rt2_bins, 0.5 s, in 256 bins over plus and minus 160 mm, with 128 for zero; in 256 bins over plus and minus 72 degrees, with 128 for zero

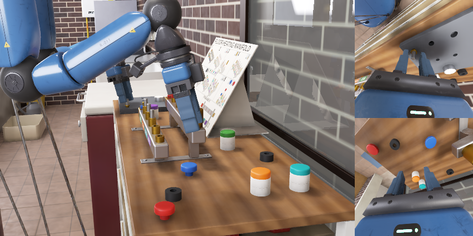R 423 -325 1044, 24 -9 -97, 34 94 0, 52. L 331 407 952, 20 -17 -97, 65 76 0, 30. Base. Camera 245 -1114 1261, 17 95 -25, 98 -19 -2

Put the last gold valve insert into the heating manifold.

0 128 128 128 128 128 128 115 128 128 123 128 128 128 254 128 128 128
